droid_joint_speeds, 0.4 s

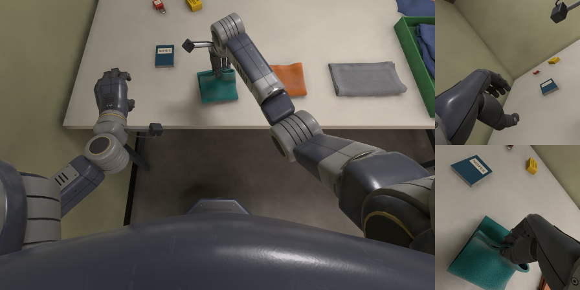R joints -12 45 -22 53 7 -71 19, 605 3 71, -18 -4 -98, 96 19 -19, 0, tips 14 36 126, 21 51 126, 3 50 125, -12 47 121, -28 49 109. L joints 106 47 -138 121 131 48 -93, 453 253 172, 63 11 -77, -75 -13 -64, 49, tips 14 -15 125, 21 -79 126, 4 -79 126, -13 -80 122, -28 -82 109. Torso joints 649. Base. Head 0 69. Camera 89 1 684, 36 0 -93, 0 -100 0

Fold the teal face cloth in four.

[-0.02, 0.04, 0.01, -0.09, 0.01, 0.03, 0.01, 1.00, 0.000, 0.000, 0.000, 0.000, 0.000, 0.000, 0.000, 0.000, 0.000, 0.000, 0.000, 0.000, 0.000, 0.000, 0.000, 0.00, 0.00, 0.00, 0.00, 0.00, 0.00, 0.00, 0.48, 0.000, 0.000, 0.000, 0.000, 0.000, 0.000, 0.000, 0.000, 0.000, 0.000, 0.000, 0.000, 0.000, 0.000, 0.000, 0.000, 0.000, 0.000, 0.000, 0.00, 0.00]
